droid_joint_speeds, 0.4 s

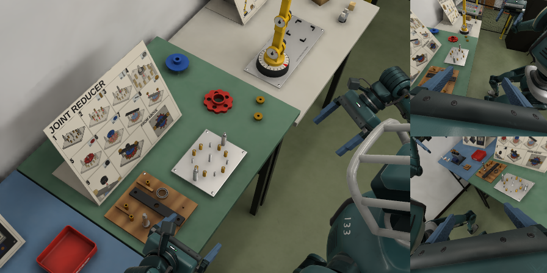R joints 23 54 16 142 -72 92 5, 304 -187 301, 28 71 -65, 87 -47 -14, 110. L joints 23 61 12 114 -57 93 -42, 368 266 321, 13 -85 -51, -99 -13 -4, 110. Torso joints 380. Base. Camera 71 627 1363, 36 -45 -82, -74 -67 4

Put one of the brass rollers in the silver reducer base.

[0.00, 0.00, 0.00, 0.00, 0.00, 0.00, 0.00, 0.00, 0.00, 0.00, 0.00, 0.00, 0.00, 0.00, 0.00, 0.00, 0.000, 0.081, -0.031, 0.564]
